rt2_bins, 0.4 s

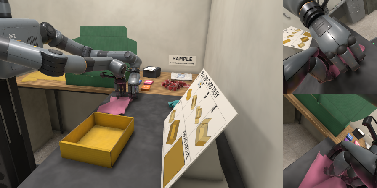R 493 246 17, 1 -4 -100, -15 99 -4, 32, tips 17 23 124, 26 72 125, 6 70 124, -15 70 121. L 572 261 19, 1 -4 -100, -16 99 -4, 24, tips 16 -25 124, 25 -65 125, 6 -66 125, -14 -66 121. Base. Camera 803 -809 444, -15 92 -35, 99 16 1

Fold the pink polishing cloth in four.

0 128 126 128 128 128 128 198 128 132 127 128 123 127 128 125 128 128 123 129 129 127 128 128 128 128 237 129 121 126 128 135 126 128 131 127 128 133 128 128 128 128
